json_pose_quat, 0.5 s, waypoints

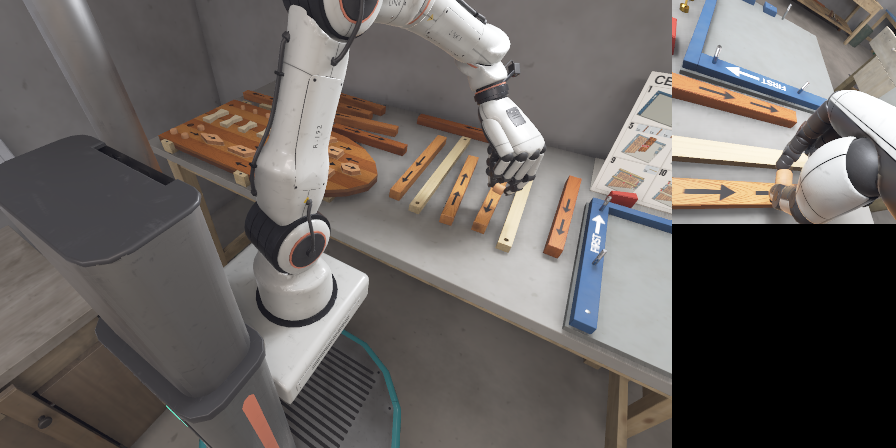R 501 -271 944, 2 0 -100, -43 -90 -1, 3, tips 17 52 176, 23 90 177, 10 64 89, -15 61 79, -31 60 73. Base. Camera -234 -299 1409, 60 41 -69, 55 -83 -1
{"arm": {"position": [0.501, -0.271, 0.944], "rotation": [0.003, -0.976, 0.219, -0.011], "gripper": 0.003, "thumb": [0.017, 0.052, 0.176], "index": [0.023, 0.090, 0.177], "middle": [0.010, 0.064, 0.089], "ring": [-0.015, 0.061, 0.079], "little": [-0.031, 0.060, 0.073]}, "base": [0.000, 0.000, 0.000]}

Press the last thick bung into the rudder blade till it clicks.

{"arm": {"position": [0.378, -0.328, 0.926], "rotation": [0.002, -0.902, 0.433, -0.003], "gripper": 0.000, "thumb": [0.018, 0.062, 0.173], "index": [0.024, 0.081, 0.175], "little": [-0.030, 0.059, 0.073]}}
